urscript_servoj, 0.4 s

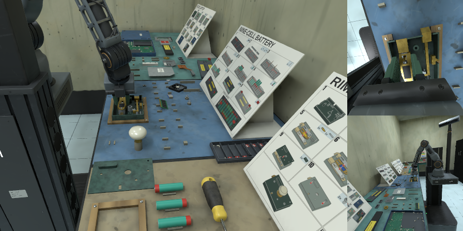R joints 112 26 131 33 35 -141, -3 -314 838, 33 -1 -94, 1 -100 1, 28. Torso joints 479. Base. Camera -770 -372 1225, 85 -15 -51, -15 -99 4
servoj([1.9524, 0.4493, 2.2785, 0.5729, 0.6166, -2.4636])
rq_move(179)
set_torso([0.479])
set_base([0.000, 0.000, 0.0000])

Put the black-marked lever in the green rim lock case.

servoj([1.9512, 0.4438, 2.2790, 0.5665, 0.6195, -2.4557])
rq_move(206)
set_base([0.000, 0.000, -0.0002])
